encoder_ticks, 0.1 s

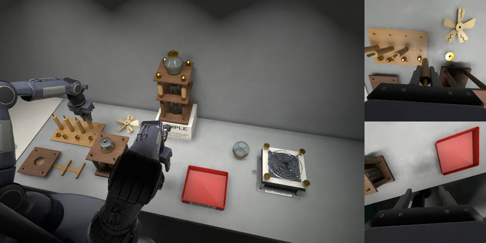R joints 15 3 14 124 -26 55 26, 328 -259 1051, 0 0 -100, -21 -98 0, 70. L joints -8 46 -8 80 -17 56 11, 557 195 973, 0 0 -100, -3 -100 0, 21. Torso joints 586. Base. Camera -116 -468 1887, 63 15 -77, 21 -98 -2
2217,2080,2205,3463,1756,2675,2347,70,1955,2569,1955,2960,1852,2686,2169,21,586,0,0,2048

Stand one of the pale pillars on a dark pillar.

2217,2081,2205,3463,1756,2675,2347,70,1899,2504,1971,3020,1840,2714,2170,0,586,0,0,2048
